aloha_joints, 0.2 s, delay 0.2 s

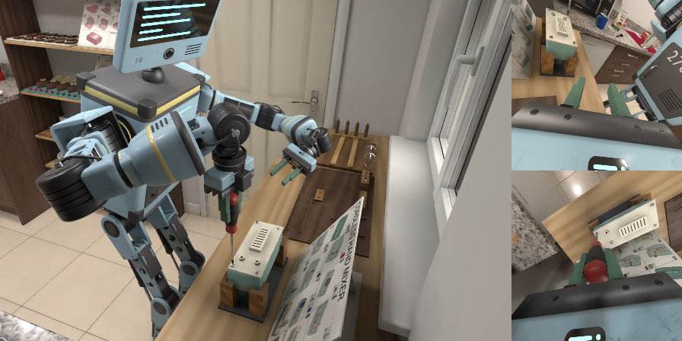R joints 124 57 -86 96 102 -108 -125, 466 -350 299, 0 0 -100, 25 97 1, 29. L joints 84 26 -67 73 -45 81 -65, 476 24 183, -46 -81 -36, -88 40 24, 42. Torso joints 483. Base. Camera 714 -910 760, -28 82 -50, 94 33 2
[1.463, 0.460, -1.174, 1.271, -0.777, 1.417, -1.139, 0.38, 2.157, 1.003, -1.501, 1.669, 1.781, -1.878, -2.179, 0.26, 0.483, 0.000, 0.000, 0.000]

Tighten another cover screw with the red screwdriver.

[1.460, 0.458, -1.175, 1.266, -0.777, 1.418, -1.142, 0.38, 2.146, 1.007, -1.517, 1.679, 1.773, -1.859, -2.372, 0.00, 0.484, 0.000, 0.000, 0.000]
